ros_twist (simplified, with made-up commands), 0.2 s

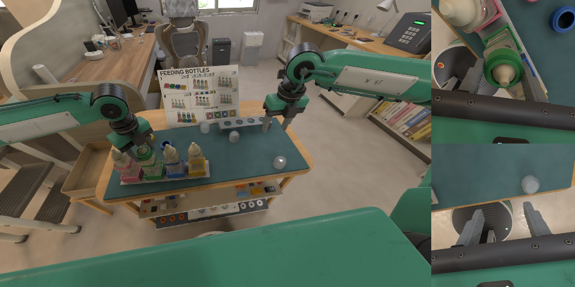R 459 -271 939, 1 0 -100, 1 -100 0, 61. L 473 194 872, 1 0 -100, 71 -70 0, 55. Base. Camera 131 -12 1284, 64 -10 -76, -15 -99 0

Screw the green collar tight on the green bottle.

right_twist: {linear: {x: 0.000, y: 0.000, z: 0.000}, angular: {x: 0.00, y: 0.00, z: 0.00}}
right_gripper: {position: 0.061}
left_twist: {linear: {x: 0.002, y: 0.002, z: -0.001}, angular: {x: 0.02, y: 0.03, z: -2.18}}
left_gripper: {position: 0.051}
cmd_vel: {linear: {x: 0.000, y: 0.000}, angular: {z: 0.00}}
